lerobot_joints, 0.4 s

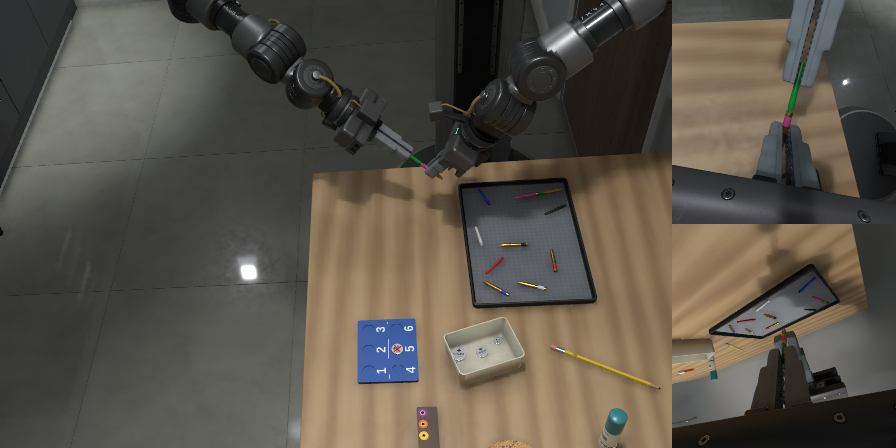R joints 84 45 -98 109 -27 9 -100, 534 -89 148, 14 81 -57, -97 24 9, 4. L joints 103 11 -124 89 -23 24 -101, 544 -33 121, -10 -57 -82, -98 17 0, 6. Torso joints 689. Camera 1509 87 1106, -62 -21 -75, -20 97 -10
{"right_j1.pos": 84.0, "right_j2.pos": 45.2, "right_j3.pos": -98.2, "right_j4.pos": 108.6, "right_j5.pos": -26.8, "right_j6.pos": 9.1, "right_j7.pos": -99.9, "right_grip.pos": 3, "left_j1.pos": 102.9, "left_j2.pos": 11.0, "left_j3.pos": -123.8, "left_j4.pos": 88.6, "left_j5.pos": -23.5, "left_j6.pos": 23.9, "left_j7.pos": -100.8, "left_grip.pos": 5, "t1.pos": 689.3}

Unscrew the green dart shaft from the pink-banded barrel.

{"right_j1.pos": 88.0, "right_j2.pos": 44.6, "right_j3.pos": -104.5, "right_j4.pos": 108.7, "right_j5.pos": -22.4, "right_j6.pos": 9.9, "right_j7.pos": -150.6, "right_grip.pos": 0, "left_j1.pos": 103.1, "left_j2.pos": 11.0, "left_j3.pos": -123.8, "left_j4.pos": 88.6, "left_j5.pos": -23.5, "left_j6.pos": 24.0, "left_j7.pos": -100.7, "left_grip.pos": 0, "t1.pos": 688.3}
